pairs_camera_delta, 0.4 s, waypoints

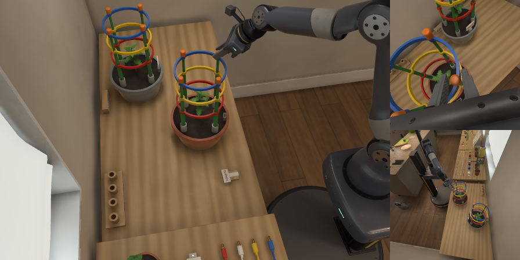R 79 -261 1165, -58 27 77, 34 -78 53, 26. Base. Camera 1213, -1 -56 -83

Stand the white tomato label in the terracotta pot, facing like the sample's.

position x=+22 y=+0 z=-25 rotation rx=-0.1 ry=+0.2 rz=-0.2 grip=+50 | base forward=+0 left=+0 turn_left=+0.0
